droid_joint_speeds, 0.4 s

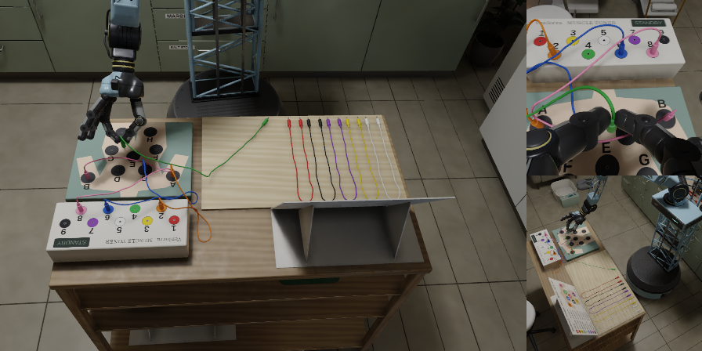R joints 34 57 -2 105 -34 -31 105, 760 -411 962, 70 -17 -70, -23 -97 1, 1, tips 0 -16 175, 30 96 176, 0 9 178, -30 94 176. Torso joints 704. Base. Camera 1691 -246 1970, -58 16 -80, 19 98 6

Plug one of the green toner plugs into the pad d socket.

[0.10, 0.22, 0.04, -0.25, -0.09, 0.00, 0.01, 1.00, 0.000, 0.000, 0.000, 0.000, 0.000, 0.000, 0.000, 0.000, 0.000, 0.000, 0.000, 0.000, 0.000, 0.000, 0.000, 0.000]
